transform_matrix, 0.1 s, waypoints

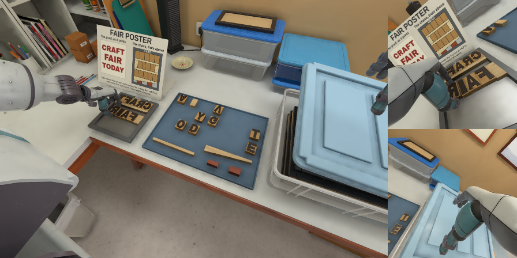R 651 -168 1199, 0 0 -100, 100 0 0, 119, tips 21 -14 152, 30 130 154, 6 130 155. L 496 681 822, 5 0 -100, -99 -13 -5, 28, tips 22 -24 153, 23 -90 155, 9 -56 78. Camera 164 37 1465, 52 30 -80, 50 -87 0
right matrix: -0.001 1.000 -0.002 0.651 1.000 0.001 0.002 -0.168 0.002 -0.002 -1.000 1.199; gripper: 0.119; thumb: 0.021 -0.014 0.152; index: 0.030 0.130 0.154; middle: 0.006 0.130 0.155
left matrix: 0.133 -0.990 0.054 0.496 -0.991 -0.133 0.005 0.681 0.003 -0.054 -0.999 0.822; gripper: 0.028; thumb: 0.022 -0.024 0.153; index: 0.023 -0.090 0.155; middle: 0.009 -0.056 0.078

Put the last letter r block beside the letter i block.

right matrix: 0.000 1.000 0.000 0.651 1.000 0.000 0.000 -0.168 0.000 0.000 -1.000 1.198
left matrix: 0.124 -0.991 0.054 0.496 -0.992 -0.124 0.006 0.679 0.001 -0.054 -0.999 0.818; gripper: 0.014; thumb: 0.023 -0.037 0.151; index: 0.024 -0.078 0.153
